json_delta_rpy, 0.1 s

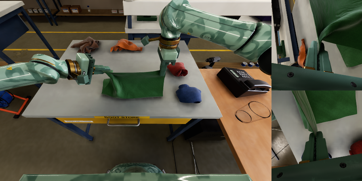R 525 -118 921, -13 -1 -99, 99 0 -13, 2. L 531 129 934, 54 -68 -49, -30 39 -87, 2. Base. Head 0 54. Camera 187 0 1253, 58 0 -81, 0 -100 0

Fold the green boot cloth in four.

{"right": {"position": {"x": 9.7, "y": 0.3, "z": -6.7}, "rotation": {"roll": 0.0, "pitch": 0.3, "yaw": 0.0}, "grip": 0.01}, "left": {"position": {"x": 8.4, "y": 0.0, "z": -7.4}, "grip": 0.00}}
